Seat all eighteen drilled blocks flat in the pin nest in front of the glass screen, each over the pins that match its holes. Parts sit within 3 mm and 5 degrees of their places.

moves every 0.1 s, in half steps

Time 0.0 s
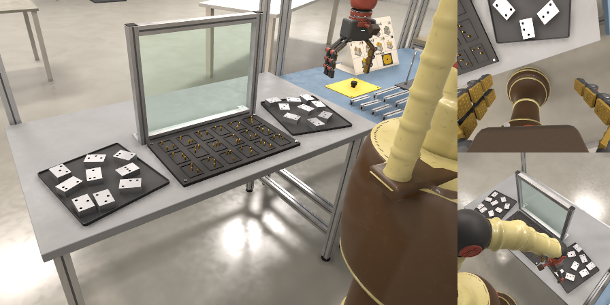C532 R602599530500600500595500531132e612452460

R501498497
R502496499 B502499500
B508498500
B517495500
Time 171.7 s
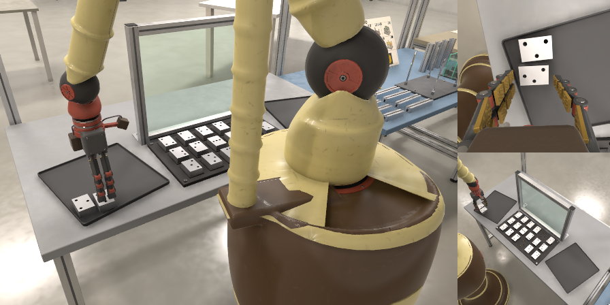C532 R420645432501600500445500584070e472486414

R502498499
R503496498501500502500
hold
hold
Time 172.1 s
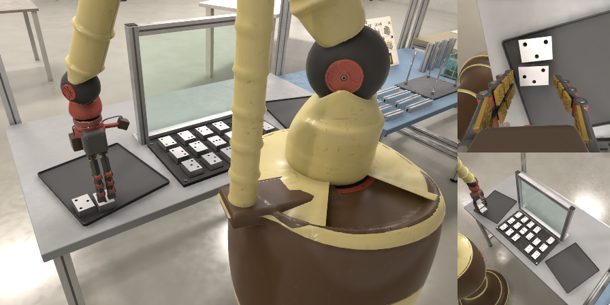C532 R421645432500600500445500584070e472486414

hold
R503508501
R503520501500498500500
R503528501
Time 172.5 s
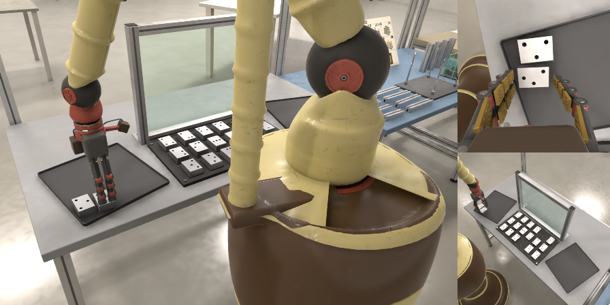C532 R421648432500600500444500583070e471488414

R502524499500500500479
R502518499
R503514498501500502500
R503508498
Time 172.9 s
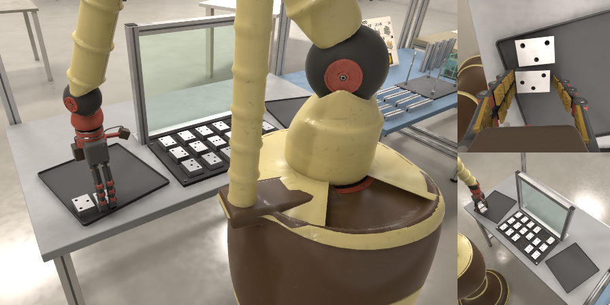C532 R420653432500600500445500583068e469492415

R503504498
hold
hold
hold
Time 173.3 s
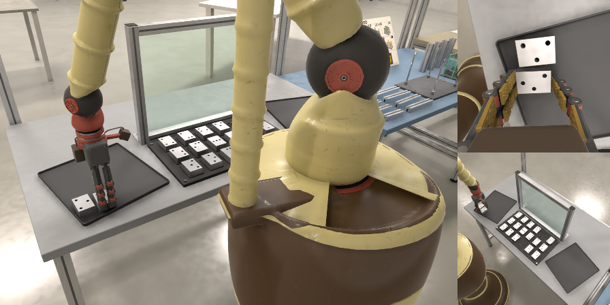C532 R420653432500600500444500583059e469492415

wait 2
R502498499
R502494499
R502488499
R502474499
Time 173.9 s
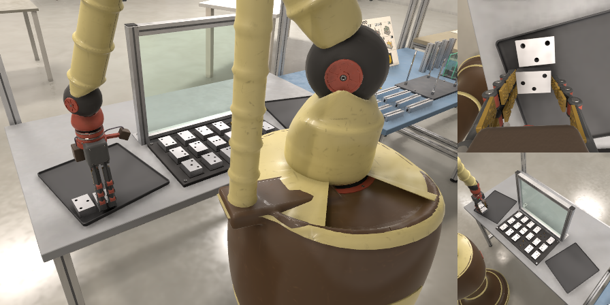C532 R420652432500600500444500583059e469492415

R503462498
R504458500
R504462500
R502474499
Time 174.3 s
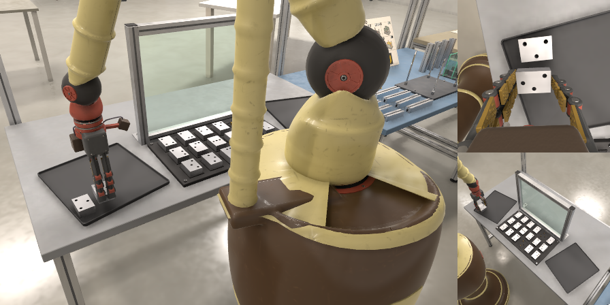C532 R421645432500600500444499583059e472486414

hold
hold
hold
R517482508
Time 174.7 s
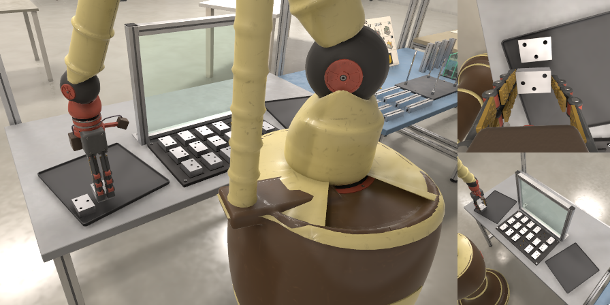C532 R420645432500600500444500583059e472486414

R534468521
R562468539
R584480552
R600492563
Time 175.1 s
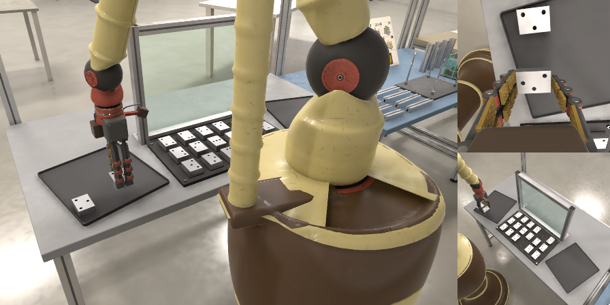C532 R434640441499600500444499583059e480480418

R606496569500500500500
R610496571
R612496572
R612496572
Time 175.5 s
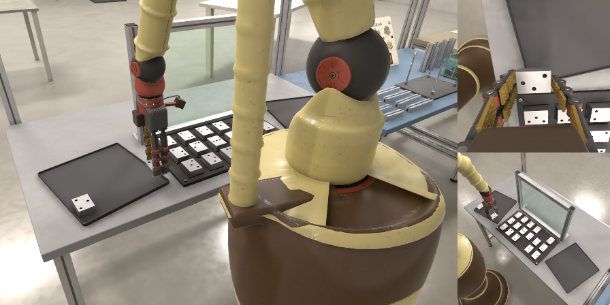C532 R455640456498600500444499583059e491476428

R611496573
R611496570499500498500
R611498570
R612498572
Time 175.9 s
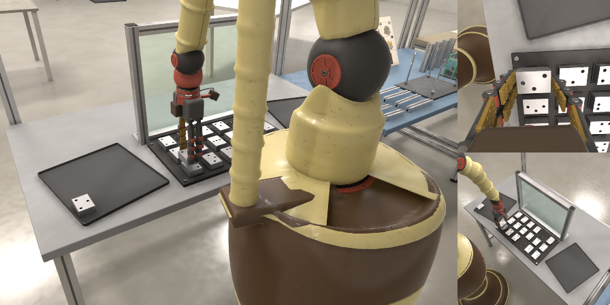C532 R478640471498600498444500583059e504475439

R611498573
R611496573
R611496573502502499500
R611496573
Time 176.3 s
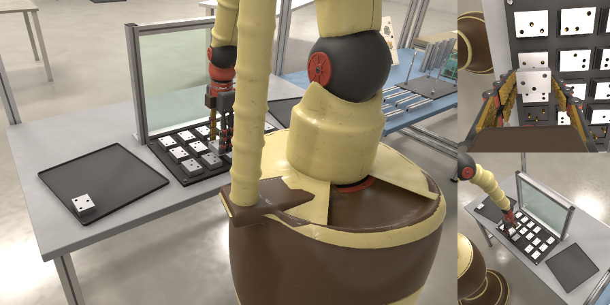C532 R500640486497600499445500583059e518475448

R610496571
R601500565
R584502556
R559506539
